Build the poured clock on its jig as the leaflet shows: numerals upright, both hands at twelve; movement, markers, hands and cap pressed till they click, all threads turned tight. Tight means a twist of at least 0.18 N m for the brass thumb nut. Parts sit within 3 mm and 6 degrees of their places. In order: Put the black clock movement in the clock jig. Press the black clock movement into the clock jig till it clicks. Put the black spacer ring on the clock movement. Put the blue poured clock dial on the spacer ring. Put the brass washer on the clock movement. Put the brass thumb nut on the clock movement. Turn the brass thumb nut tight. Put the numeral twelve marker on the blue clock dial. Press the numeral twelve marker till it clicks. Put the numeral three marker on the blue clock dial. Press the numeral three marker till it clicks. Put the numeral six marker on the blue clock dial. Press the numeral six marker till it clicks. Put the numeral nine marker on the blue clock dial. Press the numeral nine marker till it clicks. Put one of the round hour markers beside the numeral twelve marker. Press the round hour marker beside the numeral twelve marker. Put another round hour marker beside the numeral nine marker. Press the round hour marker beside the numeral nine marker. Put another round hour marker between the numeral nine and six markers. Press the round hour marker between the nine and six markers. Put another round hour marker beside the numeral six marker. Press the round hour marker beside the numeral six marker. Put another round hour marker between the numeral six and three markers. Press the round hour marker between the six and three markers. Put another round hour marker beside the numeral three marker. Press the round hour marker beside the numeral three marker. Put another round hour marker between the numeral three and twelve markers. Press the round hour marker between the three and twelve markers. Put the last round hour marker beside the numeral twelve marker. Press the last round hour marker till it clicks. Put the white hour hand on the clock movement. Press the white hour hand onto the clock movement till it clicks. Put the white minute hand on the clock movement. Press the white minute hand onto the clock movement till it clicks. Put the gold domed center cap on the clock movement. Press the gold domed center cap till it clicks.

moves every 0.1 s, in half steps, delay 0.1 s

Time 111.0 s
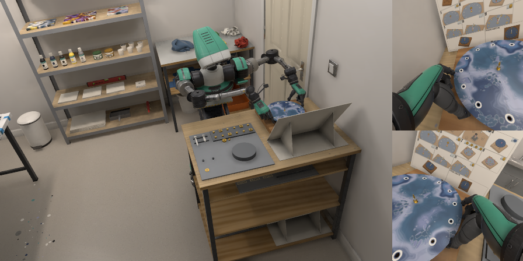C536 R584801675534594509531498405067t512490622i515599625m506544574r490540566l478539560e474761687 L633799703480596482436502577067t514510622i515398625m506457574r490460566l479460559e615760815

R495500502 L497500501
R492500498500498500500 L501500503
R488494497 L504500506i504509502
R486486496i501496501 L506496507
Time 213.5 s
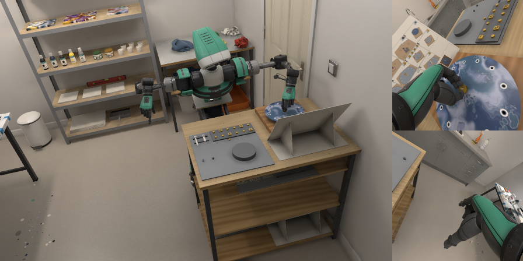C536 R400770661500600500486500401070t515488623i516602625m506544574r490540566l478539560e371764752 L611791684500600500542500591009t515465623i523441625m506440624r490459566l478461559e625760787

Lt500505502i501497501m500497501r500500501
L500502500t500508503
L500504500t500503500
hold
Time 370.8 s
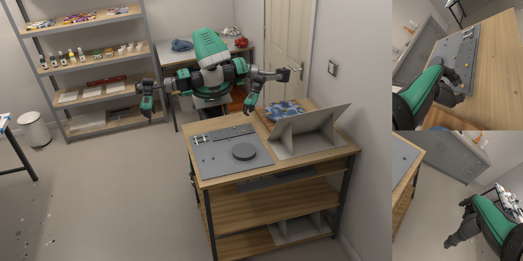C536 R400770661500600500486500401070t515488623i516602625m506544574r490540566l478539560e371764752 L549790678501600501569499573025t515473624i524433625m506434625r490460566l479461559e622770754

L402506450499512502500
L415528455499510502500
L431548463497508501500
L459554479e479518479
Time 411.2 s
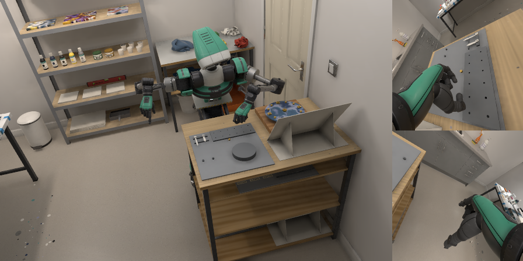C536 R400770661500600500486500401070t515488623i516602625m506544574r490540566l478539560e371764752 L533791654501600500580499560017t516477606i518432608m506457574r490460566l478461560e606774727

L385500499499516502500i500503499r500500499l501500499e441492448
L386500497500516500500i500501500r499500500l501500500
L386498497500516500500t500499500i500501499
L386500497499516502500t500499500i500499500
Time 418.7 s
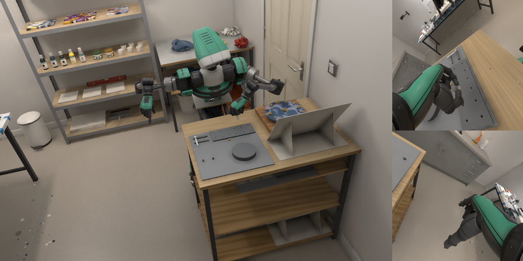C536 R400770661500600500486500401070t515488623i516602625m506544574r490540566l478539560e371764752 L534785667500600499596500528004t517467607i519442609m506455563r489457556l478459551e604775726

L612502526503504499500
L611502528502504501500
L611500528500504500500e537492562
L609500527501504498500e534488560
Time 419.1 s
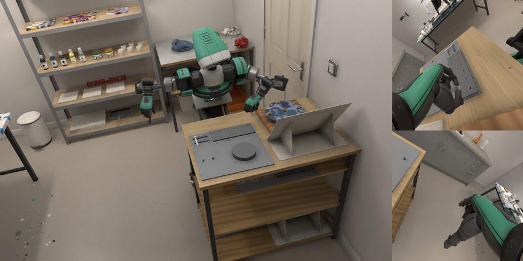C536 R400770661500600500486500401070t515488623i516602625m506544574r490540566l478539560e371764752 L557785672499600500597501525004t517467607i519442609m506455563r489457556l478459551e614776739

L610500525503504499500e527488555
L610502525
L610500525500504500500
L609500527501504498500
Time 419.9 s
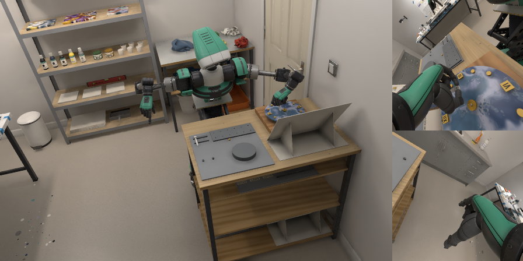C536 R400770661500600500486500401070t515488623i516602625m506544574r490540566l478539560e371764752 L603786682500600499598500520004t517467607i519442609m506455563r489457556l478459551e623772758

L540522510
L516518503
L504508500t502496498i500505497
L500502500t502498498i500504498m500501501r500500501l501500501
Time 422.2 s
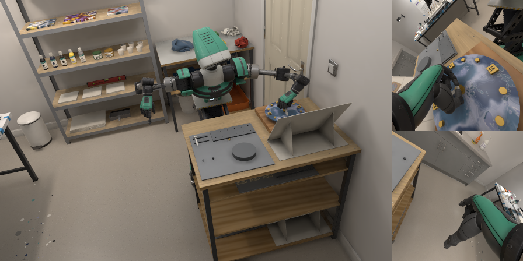C536 R400769661500600500486500401070t515488623i516602625m506544574r490540566l478539560e371764752 L610794684501600500598499520002t518466606i519442608m506456566r490458559l479459553e624772763

L499502497r500501501
L501502498t500499500m500500501l500501501
Li501504498
Lt500498500m500500499r500500499l500500499
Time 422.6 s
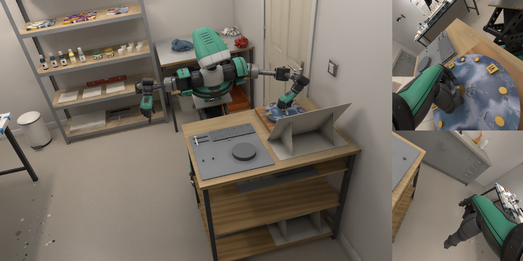C536 R400770662500600500486500401070t515488623i516602625m506544574r490540566l478539560e371764752 L610794684501600500598499520002t518466605i518442608m506456566r490458559l479459553e624772763

L502502501t499497499i501505497r500499498
Li501506497m500499498r500499498
L499502502t499496498m500499498r500499498l500499499
L500504500l500499499
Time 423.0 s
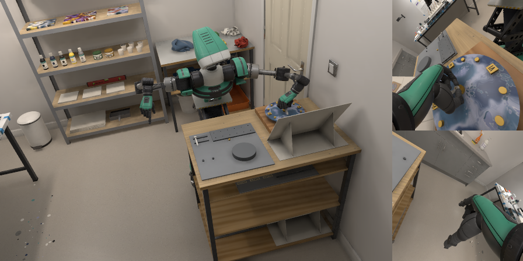C536 R399770662500600500486500401070t515488623i516602625m506544574r490540566l478539560e371764752 L610794684501600500598499520002t518466606i519442608m506456565r490458558l478459552e624772763

L500506500
L501506498i501507497m500500499
hold
L499502497
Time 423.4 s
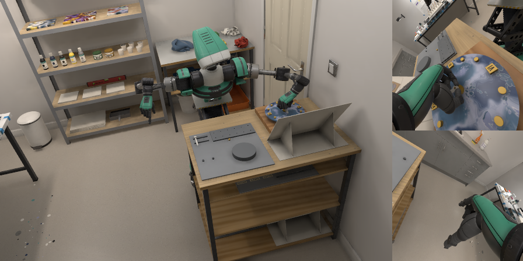C536 R399770662500600500486500401070t515488623i516602625m506544574r490540566l478539560e371764752 L610795684501600500598499520001t518466605i519444607m506455563r490457556l478458551e624772763

hold
hold
L501500498
L501498498t500497499i501504498
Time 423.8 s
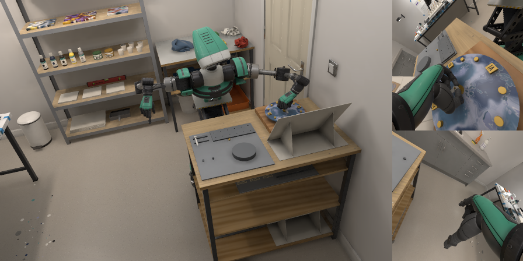C536 R400769662500600500486500401070t515488623i516602625m506544574r490540566l478539560e371764752 L610795684501600500598499520001t518466606i519444607m506455563r490457556l478458551e624772763

Lt500499499i500501499
Lt500501500i500499500
Li500499500
Lt500502500i500499500
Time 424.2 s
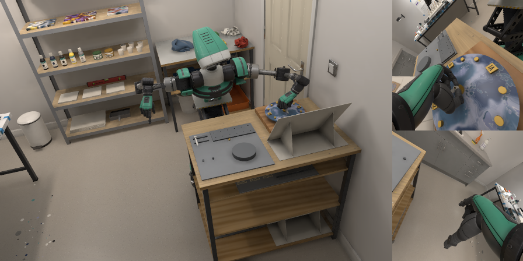C536 R400770662500600500486500401070t515488623i516602625m506544574r490540566l478539560e371764752 L610795684501600500598499520002t518466606i518443607m506455563r490457556l478458551e624772763

Lt500503500i500498500
Lt499506500i499493500m500501502r500501501l500501501
Lt499507501i499491500m500501506r500502504
Lt499503500i499494500m500502507l500501503
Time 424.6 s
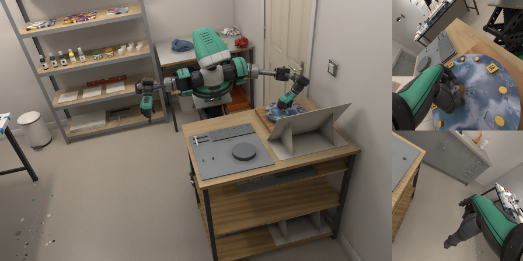C536 R400770661500600500486500401070t515488623i516602625m506544574r490540566l478539560e371764752 L610795684501600500598499520008t518470606i518439607m506455563r490458557l478458552e624772763

L499498502t500499500i500498500m500501507r500502504l501502506
Lt500498500m500500505r500501505
L500490500m500499504l501501504
L500484500500494500500t500497500i500502500r500499504l501500502
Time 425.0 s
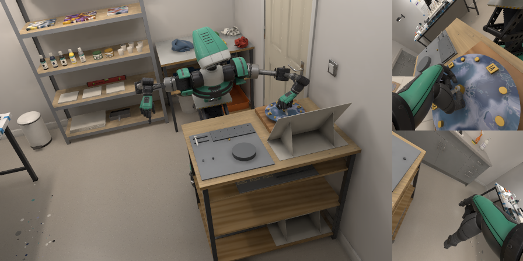C536 R400770661500600500486500401070t515488623i516602625m506544574r490540566l478539560e371764752 L610795684501600500598499520012t517472606i518434607m506457572r490460563l478461558e624772763

L500488500500460500500t500499500i500501500
L500496500500424500500t500497499i500503499m500500499r500499500l500500499
L501498503500406500500t500497500i500503500m500500501r500500501l500500501
L501498503500402500500t500499500i500502500m500501500r500501500l500500501
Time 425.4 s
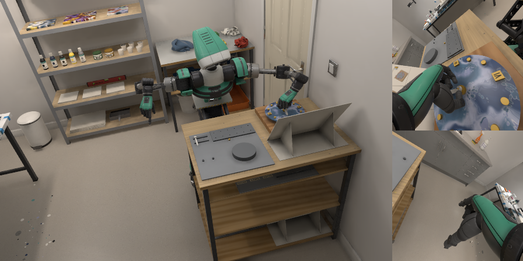C536 R400770661500600500486500401070t515488623i516602625m506544574r490540566l478539560e371764752 L610793684501600501589499545010t518470606i518435607m506456574r490459566l479461559e625769770

L500498500497400501500i500501501m500500501
L498500499497400501500i500501500
L499500502498400499500t500498499i500503499m500500499r500499498l500500498
L499500502498400499500t500499500i500501500m500499500r500499500l500500499
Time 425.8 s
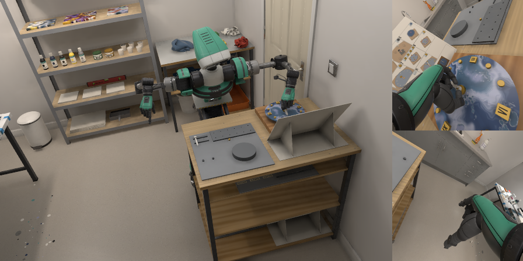C536 R400770661500600500486500401070t515488623i516602625m506544574r490540566l478539560e371764752 L610793684500600501538499592007t518469606i518437608m506457574r490460566l479461560e625759787

L500500500498402499500t500497499i500503499m500500499r500500499
L501498498498408499500t500499501i500502501m500500501r500500501l500500501
L505498498498440499500t500496501i501504501
L508498502499476497500
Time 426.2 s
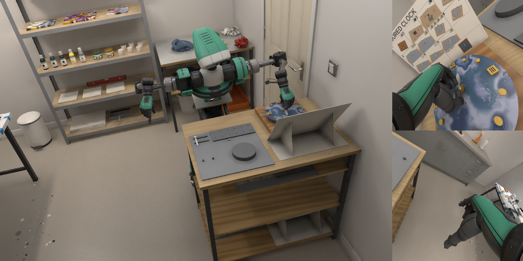C536 R399770662500600500486500401070t515488623i516602625m506544574r490540566l478539560e371764752 L610793684499600500471500596003t518467606i518440607m506457574r490460565l478461559e624756789

Lt500499500i500501500
Lt500499498i500503498m500500499r500500499l501500499
L500504500t500501500i500501500m500499500r500500501l501500500
L501510498t500501500i500501500r500500501
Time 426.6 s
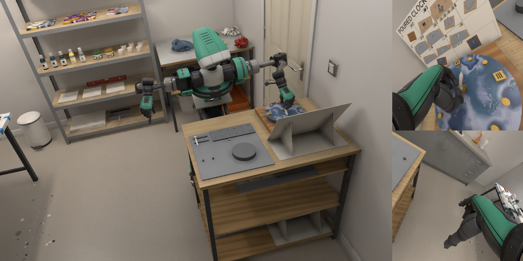C536 R400769662500600500486500401070t515488623i516602625m506544574r490540566l478539560e371764752 L611793684500600500461500592000t518464606i519443608m506457574r490460566l479461559e624757789

L500512500t500498499i500503499m500500499r500500499l500500499
L502508501t500499500i500501500m500501500r499500500l500500501
Lt500498499i500502499m500500499r500500499l500500499
L499504502t501496499i501503499m500500497r500500497l500500498
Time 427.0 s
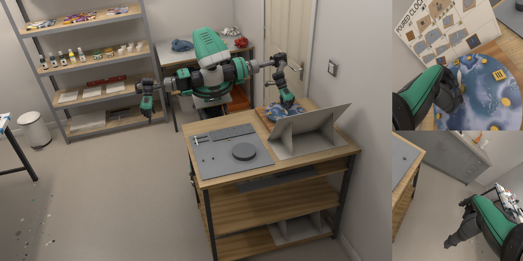C536 R400770661500600500486500401070t515488623i516602625m506544574r490540566l478539560e371764752 L611794684500600500461500592000t518463605i519445607m507457573r490460565l479461559e624757789

Ll501500497
Lt500497499m500500497r500500497
Li500502500m500500497r500500497l501499498
Lt500499500i500501500m500500497l500500498
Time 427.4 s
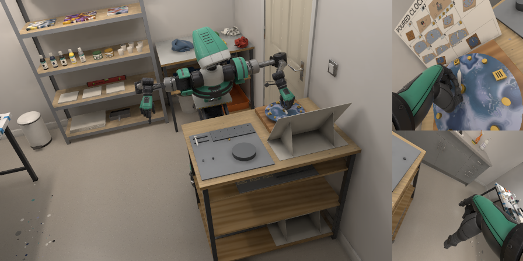C536 R400770661500600500486500401070t515488623i516602625m506544574r490540566l478539560e371764752 L611794684500600500461500592000t518461605i520446606m507456570r490460563l479461557e624757789

Lt500500501i500501501m500500497r500499498l500500498
Lt500501501i500500501m500500499l500499499
L500504500502498501500i499500501m500500501r500499500l500499500
L500504500502492501500m500500503r500500502l500500502
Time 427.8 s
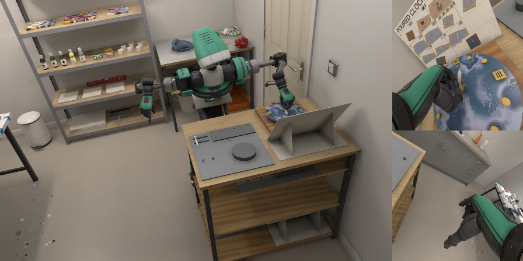C536 R399770662500600500486500401070t515488623i516602625m506544574r490540566l478539560e371764752 L611794684500600500461500592000t518462605i519446607m507456567r490459560l479460554e624757789

L500504500500484500500t500501501i499499501m500500503
L500504500500480500500m500500503r500500502l500501502
L500504500500480500500r500500502
L500504500500486500500m500500502l500500502
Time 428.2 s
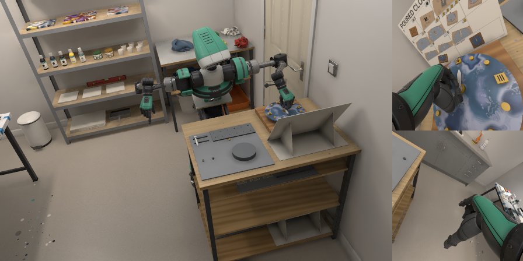C536 R399770662500600500486500401070t515488623i516602625m506544574r490540566l478539560e371764752 L611794684500600500451500587000t518462606i519446607m507457571r490459562l478461557e625759786

hold
Lr500500501
hold
hold
L500508500
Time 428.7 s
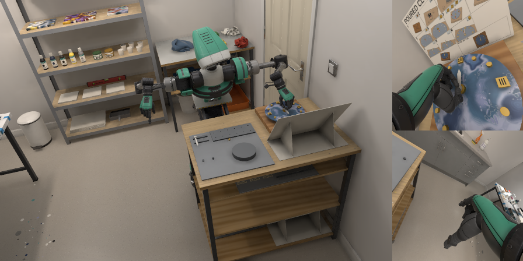C536 R399770662500600500486500401070t515488623i516602625m506544574r490540566l478539560e371764752 L611794684500600499447501585000t518462606i519446607m507457572r490459564l478460558e625759786

L500512500m500500501
L500514500t500501501
L500518500
hold
Lt500501501
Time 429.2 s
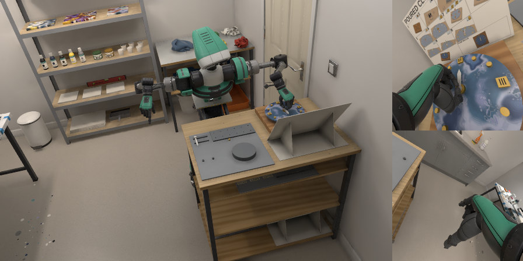C536 R399770662500600500486500401070t515488623i516602625m506544574r490540566l478539560e371764752 L611795684501600499447501585000t518462605i519446606m507457573r490459564l478460558e625759786

Lt500500501i500501501m500500499r500500499l501500499
Lt500499500m500500497r500500498l501500498
Lt500498500i500502501r500500497
Lm500500497l500500498
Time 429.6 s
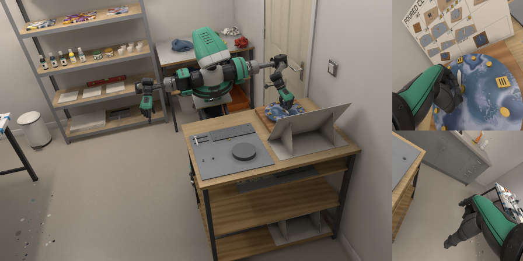C536 R399770662500600500486500401070t515488623i516602625m506544574r490540566l478539560e371764752 L611795684501600499447501585000t518462605i519446606m507457571r490459563l479460557e625759786

Li500501501m500500497r500500497l500500498
L499518502t501498500l500499498
L499520502
Lt501499501m500499499r499499499
L500520500t501498500
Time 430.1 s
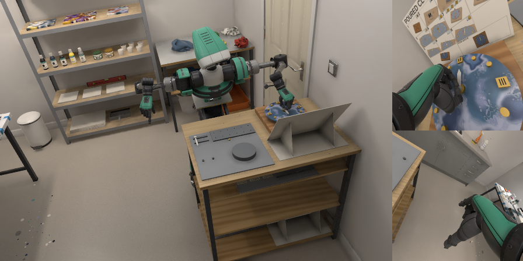C536 R399770662500600500486500401070t515488623i516602625m506544574r490540566l478539560e371764752 L611795684501600498447502585000t518462604i519446605m507457567r490459559l479460554e625759786

Li500502501m500499499l500500499
Lm500500498r500499499
Lr500499498l500499498
Lt501497500
Lm500500499
L500522500
L500526500
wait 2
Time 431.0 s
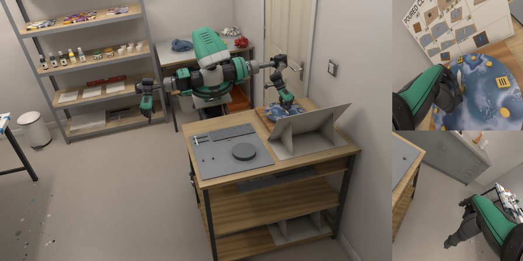C536 R399769662500600500486500401070t515488623i516602625m506544574r490540566l478539560e371764752 L611795684501600498447502585000t518462604i519447605m507456564r490458557l478458552e625759786

hold
L500514500t500499500i500501500
L499502502t500500501i500501500
L500488500t500501500i500499500
L494472499502502501500t500502500i500498500
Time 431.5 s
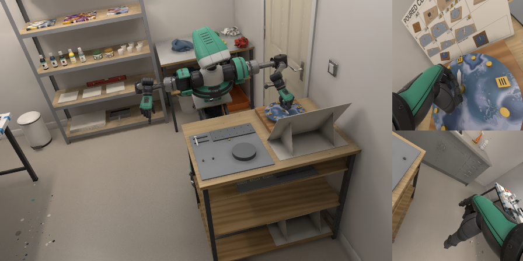C536 R399770662500600500486500401070t515488623i516602625m506544574r490540566l478539560e371764752 L611795684500600499447501585000t518462604i519446605m507456564r490458557l478458552e625759786

L470464493500510500500t500503500i500497500
L442470488500520500500t500505501i499494501m500500502r500501502l500501501
L415484480500530500500t500509503i499490502m500501505r500501505e503534446
L397494474500536500500i499491502m499501507r500501504l501502503e501538436
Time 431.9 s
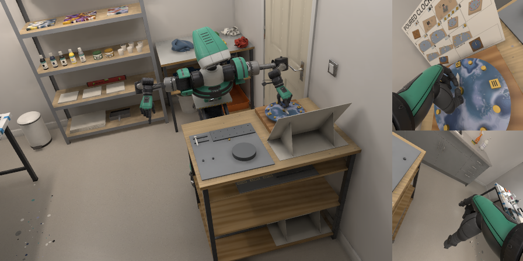C536 R399769662500600500486500401070t515488623i516602625m506544574r490540566l478539560e371764752 L605789683500600500453500588001t517466604i519443606m507456565r490458558l478459552e626763782

L389500472500538500500t500504501i499494501m499500506l501502504e496540425
L397500476502536501500m500500504r500500502l501501505
L433500486500524500500m500500503r500500502
Lt500501500r500500502l500500503
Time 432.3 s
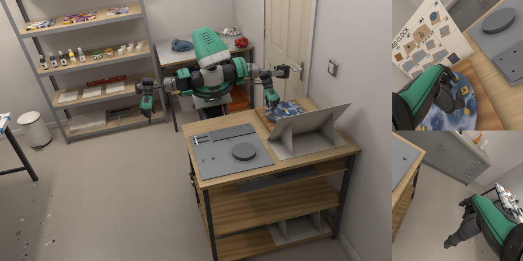C536 R400769661500600500486500401070t515488623i516602625m506544574r490540566l478539560e371763752 L583789678500600500477500597012t517472606i518433607m506457572r490459562l479461557e625771767

Lr500500502
hold
Lr500501501
Lr500501501
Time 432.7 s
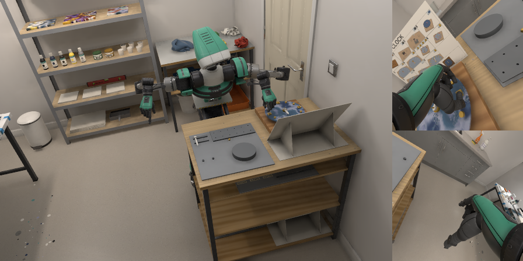C536 R400769662500600500486500401070t515488623i516602625m506544574r490540566l478539560e371764752 L580789678500600500481500598013t518473606i517433607m506457574r490459565l478461559e624772765

hold
L501502498
hold
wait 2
Le500492500
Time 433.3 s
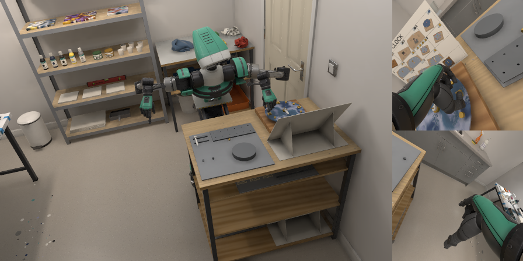C536 R400769661500600500486500401070t515488623i516602625m506544574r490540566l478539560e371764752 L580789677500600500481500598013t518473606i517433607m506457574r490460566l478461560e624772765

Le502480505
Le503472508
Le504472511
Le501476507
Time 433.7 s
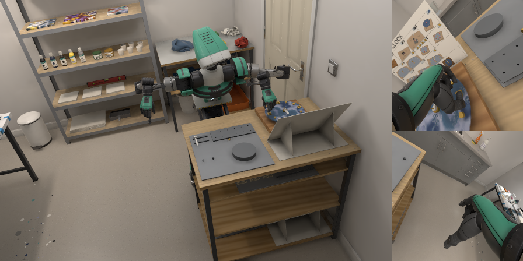C536 R400769661500600500486500401070t515488623i516602625m506544574r490540566l478539560e371763752 L580789677500600500481500598013t518473606i517433607m506457574r490460566l478461560e625769766

Le501476507
hold
hold
hold
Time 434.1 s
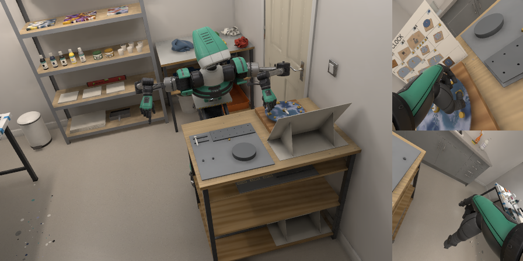C536 R400770662500600500486500401070t515488623i516602625m506544574r490540566l478539560e371764752 L580789677501600500481500598013t518473606i517433607m506457574r490460566l478461560e625765767

hold
L456500490500516500500e495500469
L410500480500530500500e489506435
L387500473500538500500e482510416
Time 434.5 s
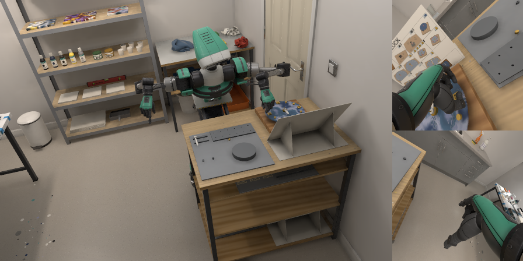C536 R400769662500600500486500401070t515488623i516602625m506544574r490540566l478539560e371764752 L574789676500600500488500599013t518473606i517433607m506457574r490460566l478461560e625765766

L389500472500538500500e476512416
L390498475500538500500e471510416
L390498475499538502500e464508417
L390500475499538502500
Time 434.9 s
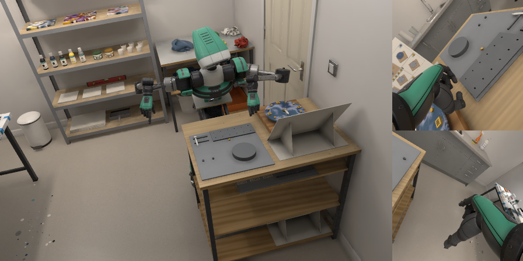C536 R400770661500600500486500401070t515488623i516602625m506544574r490540566l478539560e371763752 L551789671501600500516500599013t518473606i517433607m506457574r490460566l478461560e620767748

L390500475499538502500
L390502475500538500500
L390500475500538500500
L390498475499538502500e438498431
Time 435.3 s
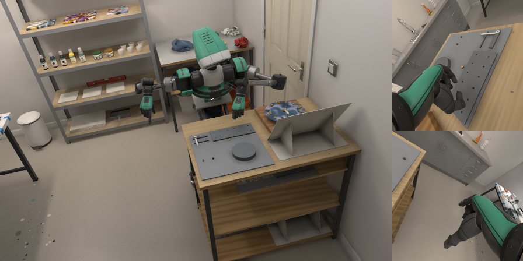C536 R400770661500600500486500401070t515488623i516602625m506544574r490540566l478539560e371764752 L528789666501600500542499591013t518473606i517433607m506457574r490460566l478461560e609769730

L390500475499538502500e433496435
L391500473499538502500e427498439
L391500473499538502500e420500445
L391498473499538502500e416498449
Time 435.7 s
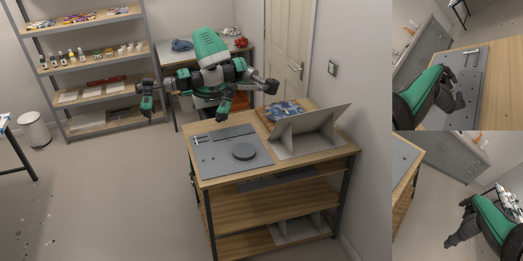C536 R400770661500600500486500401070t515488623i516602625m506544574r490540566l478539560e371764752 L504789661501600501566499575013t518473606i517433607m506457574r490460566l478461560e594768716

L390498475499538502500e411496454
L390500475497538501500e406496460
L393502474497538501500e403494467
L403508476499538502500e405496477
